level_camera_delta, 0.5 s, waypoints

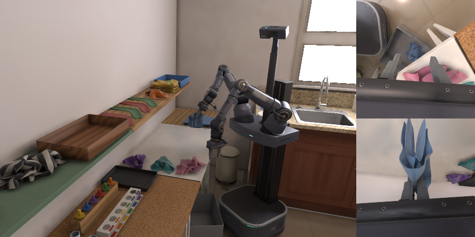R 159 683 2035, -56 83 -6, 12 0 -99, 4. L 250 798 1530, 0 100 0, -86 0 -52, 55. Base. Camera 1670, 0 33 94, 100 -1 0

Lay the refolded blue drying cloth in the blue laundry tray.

R492338594500521501501 L500500500 B500500500
